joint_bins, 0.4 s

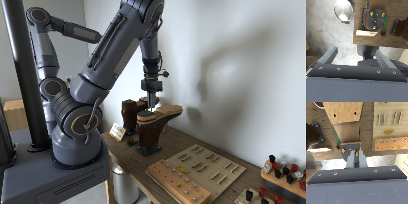R joints -4 30 27 102 -34 66 48, 424 -82 250, 0 0 -100, -1 -100 0, 10. L joints -6 1 -1 107 -21 75 11, 363 258 341, 0 0 -100, 0 -100 0, 110. Torso joints 581. Base. Camera -43 -671 473, 61 75 -27, 78 -63 0

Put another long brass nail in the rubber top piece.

128 132 125 132 124 120 131 0 128 128 128 128 128 128 128 255 128 128 128 128
